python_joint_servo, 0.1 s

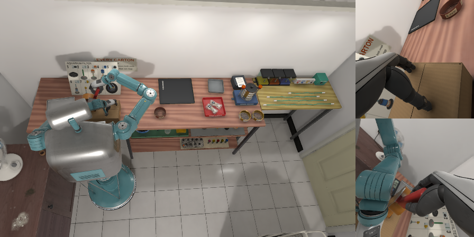R joints 87 44 -74 104 112 -59 -30, 433 -63 343, 1 22 -98, 8 97 22, 17, tips 16 31 124, 21 63 126, 4 63 124. L joints 55 0 -77 88 25 -70 35, 425 -133 117, 9 6 -99, -69 73 -1, 91, tips 14 6 124, 21 -99 125, 4 -100 125. Torso joints 426. Base. Camera -605 -333 1734, 46 -17 -87, -19 -98 10
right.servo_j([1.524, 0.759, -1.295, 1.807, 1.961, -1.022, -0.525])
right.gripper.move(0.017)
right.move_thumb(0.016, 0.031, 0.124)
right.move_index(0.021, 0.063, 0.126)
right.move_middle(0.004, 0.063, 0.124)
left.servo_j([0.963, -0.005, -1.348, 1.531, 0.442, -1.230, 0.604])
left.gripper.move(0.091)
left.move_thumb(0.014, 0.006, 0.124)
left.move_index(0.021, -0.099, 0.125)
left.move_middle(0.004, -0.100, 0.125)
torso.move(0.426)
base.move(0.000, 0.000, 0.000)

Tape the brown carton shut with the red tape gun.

right.servo_j([1.524, 0.770, -1.296, 1.811, 1.961, -1.034, -0.529])
right.gripper.move(0.002)
right.move_thumb(0.016, 0.055, 0.115)
right.move_index(0.020, 0.042, 0.118)
right.move_middle(0.004, 0.052, 0.119)
left.servo_j([0.967, 0.003, -1.358, 1.535, 0.457, -1.218, 0.572])
left.gripper.move(0.089)
left.move_thumb(0.015, 0.005, 0.124)
left.move_index(0.021, -0.098, 0.126)
left.move_middle(0.004, -0.099, 0.126)
